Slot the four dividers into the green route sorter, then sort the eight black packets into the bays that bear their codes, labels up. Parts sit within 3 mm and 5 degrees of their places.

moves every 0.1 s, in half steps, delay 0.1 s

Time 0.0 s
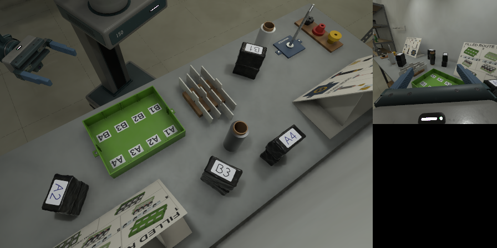C564 R419621351596507471472491405110e377539404

hold
R502498501
R513496502502496501500
R532492503506492501500
R556486508510486503500e526482497
R580480515513480505500e536474500
R597478524516474508500e548468502
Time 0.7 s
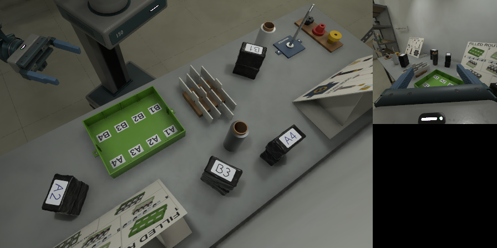C564 R425619352597508477477495403110e381536403

R618480537521470513500e563462503
R636486550526466520500e573458506
R640504564530466529500e578458506
R631530564534474539500e575466502
R609556555532484547500e569478497
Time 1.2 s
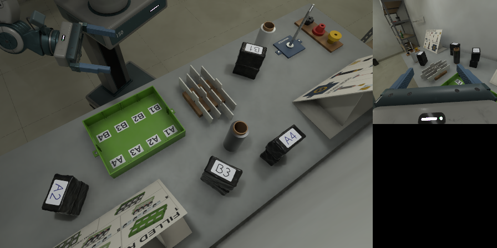C564 R460617364595528510505517402110e401525404

R584576538528496552500e560490488
R565586526523504552500e555498480
R555588519518512554500e555500480
R549586514512516555500e556500481
R546580512504520554500e559500485
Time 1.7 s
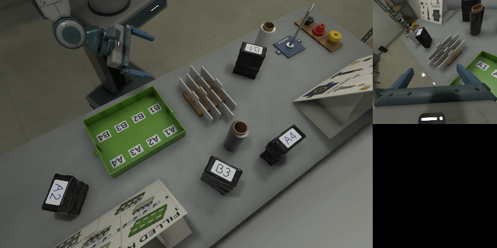C564 R480638373574564519490539408110e415525399

R544572506497524550500e562502489
R541564503491526545500e564502492
R543550499485528539500e565502495
R544538497479530532500e565500499
R547524495474532525500e564500501
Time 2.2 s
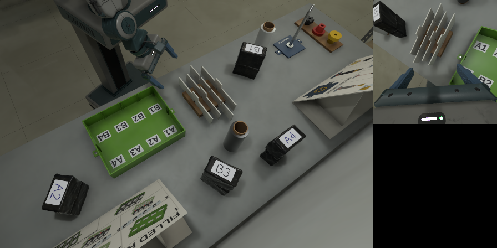C564 R492654374545589501457523413110e432525397

R550512494470530516500e563502505
R552502495467530508500e561504508
R555492494467528499500e558504509
R555484497468526493500e554504509
R555478498471524487500e550506507
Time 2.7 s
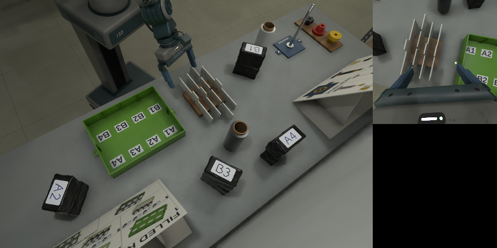C564 R505656372534588467434497425110e447526398

R552474504472522484500e547506508
R548470506474518480500e545506509
R545468509477514479500e539506511
R542468510481512479500e535506511
R537472512485510481500e530506511
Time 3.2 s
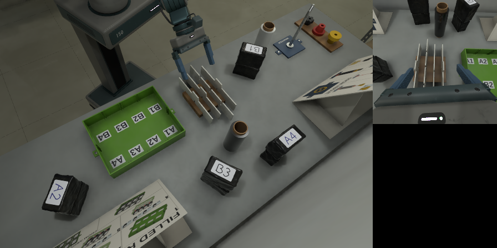C564 R517649374538573444422494438110e456528400

R531476514487508482500e525506508
R523480512489504486500e520504505
R516484508493502487500e513502505
R511490505495502493500e510502503
R505496503
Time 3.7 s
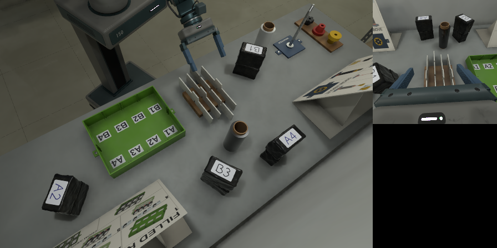C564 R525643377545561434418499443110e462528403

R502498501
hold
hold
R500500500500500500460
R500500500500500500460
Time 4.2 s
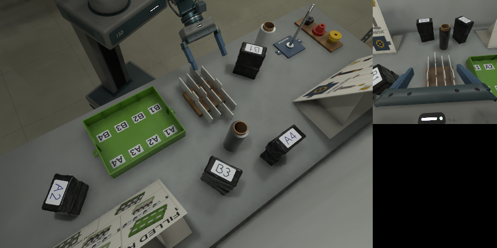C564 R525643377545560433417500444105e463529403

R500500500501500498460
R500500500500500500460
R500500500500500500472
hold
hold
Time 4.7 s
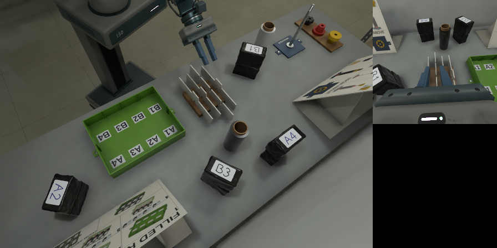C564 R525643377545560433417500444024e463529403

R502514496
R504532493
R508552488
R512564486
R511570483
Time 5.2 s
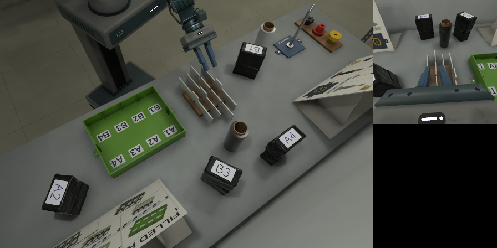C564 R527652375545560434417500444024e469538395

R511572483
R510568485
R511564488
R507554490
R505544494
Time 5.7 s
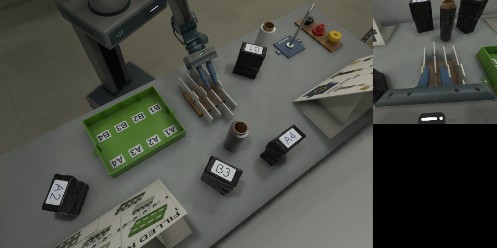C564 R530669371545560434417500444024e477555385

R503534495
R502528496
R501518498
R500508500
hold
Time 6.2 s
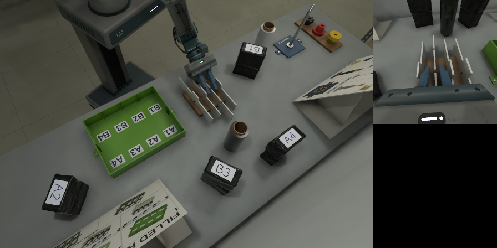C564 R530675370545560433417500444024e479561382

R500500500500500500476
hold
hold
hold
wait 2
R500482500
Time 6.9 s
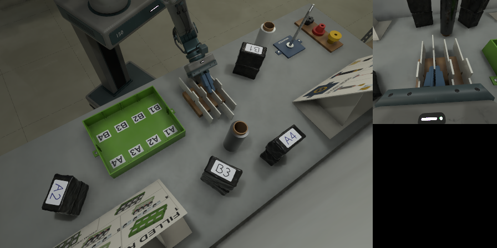C564 R530675370545560433417500444003e479561382

R500464500
R498448499
R493444496501502498500
R481440488500510500500
R470438480500520500500
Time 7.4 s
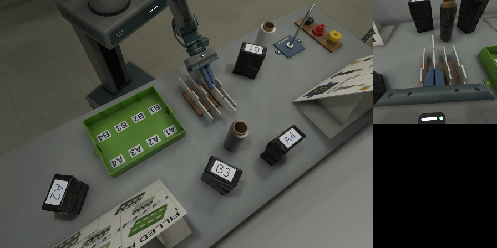C564 R529665369544560433416501445003e473549387

R456434471500530500500
R445430463500536500500
R438428462500538500500
R437430461500538500500
R438442462500540500500
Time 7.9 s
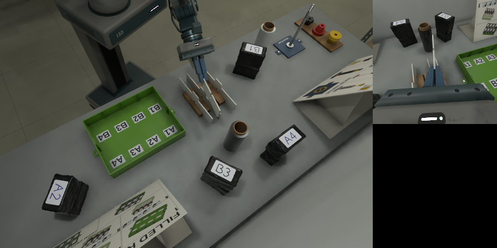C564 R518649362527560424405501467003e465535395

R440454463499538502500
R441464466499538502500
R441468466500538500500
R439474465500538500500
R438482467499538502500
